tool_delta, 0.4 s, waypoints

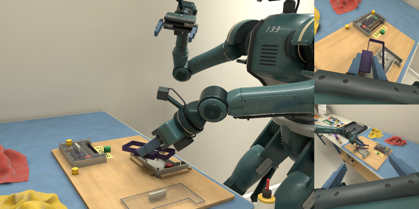R 57 13 1122, -28 47 -84, -96 -15 23, 110. L -21 279 723, -68 63 38, 48 0 87, 29. Base. Camera 350, 0 23 97, 100 -1 0

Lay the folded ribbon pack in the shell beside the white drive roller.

L497534500462500530498
